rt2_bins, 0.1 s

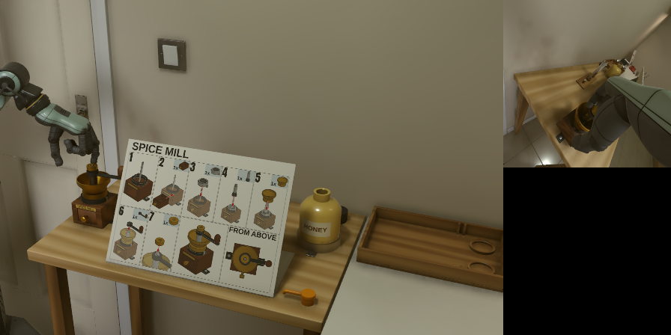R 183 435 164, 1 3 -100, 20 98 4, 47, tips 20 9 149, 21 99 150, 8 52 90, -13 48 79. Base. Camera 1735 481 848, -87 24 -43, 26 97 2

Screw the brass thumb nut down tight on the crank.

0 136 131 129 128 128 128 148 128 128 128 128 128 128 128 128 128 128 128 128 128 128 128
